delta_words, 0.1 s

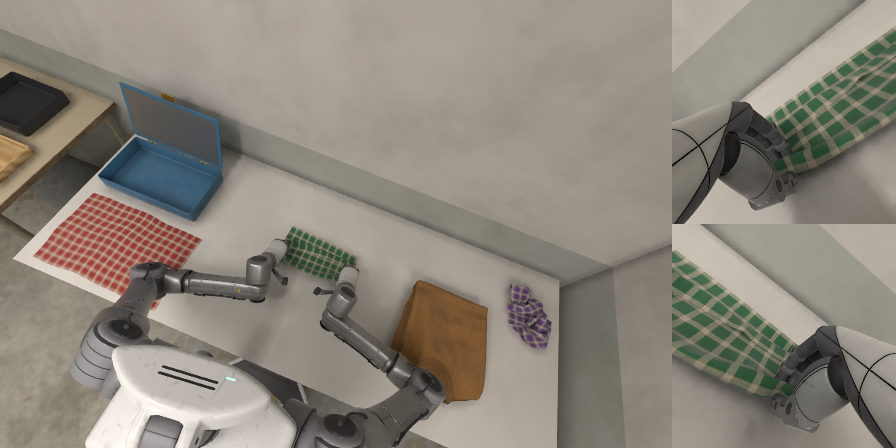R 185 1164 385, 4 99 11, 36 -12 93, 14, tips 17 41 130, 24 70 134, 7 73 134, -11 74 131. L -48 1164 464, 4 99 12, -36 12 -93, 17, tips 17 -39 131, 24 -70 134, 7 -74 135, -12 -75 132. Base. Camera 1982, 12 87 47, 99 -14 0

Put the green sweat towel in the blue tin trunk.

R right 0 tipaway 0 open 11t498490503i501503501m500500501r500496500 L right 0 open 21t497515504i501493502m500497501r500498500 B500500500
